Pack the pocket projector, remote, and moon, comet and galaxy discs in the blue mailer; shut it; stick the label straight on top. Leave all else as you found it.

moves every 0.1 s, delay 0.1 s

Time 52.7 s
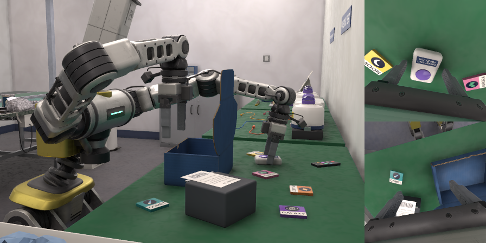C509 R496545503500600500530500595110e457503444 L573580573479598502490500401075e526518613

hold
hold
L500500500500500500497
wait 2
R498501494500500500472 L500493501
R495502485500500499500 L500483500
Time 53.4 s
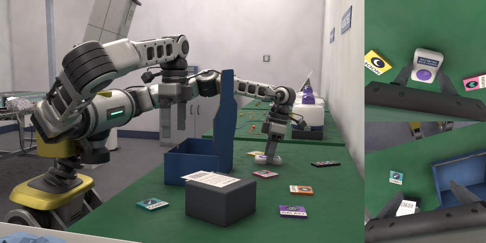C509 R496545503500600500530500595110e457503444 L573580573479598502490500401057e526518613

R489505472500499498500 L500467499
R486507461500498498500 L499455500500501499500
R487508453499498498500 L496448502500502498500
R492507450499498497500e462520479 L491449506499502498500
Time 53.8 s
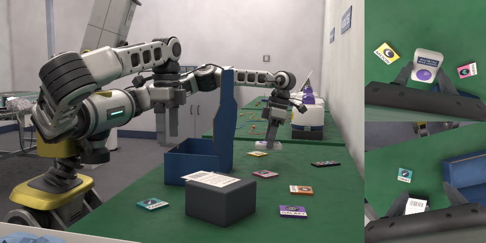C509 R492548490503600500528499596082e448508437 L573565573480598502489500401057e524513612

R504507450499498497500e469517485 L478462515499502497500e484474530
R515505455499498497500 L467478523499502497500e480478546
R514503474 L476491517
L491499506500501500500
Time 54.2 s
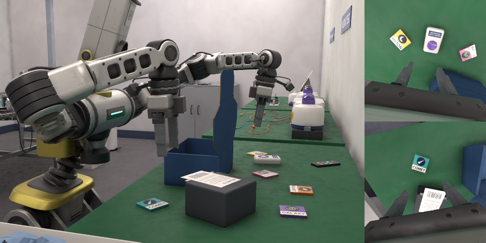C509 R494550470507600499526499597082e436516429 L563551580485599501486499401054e518503624

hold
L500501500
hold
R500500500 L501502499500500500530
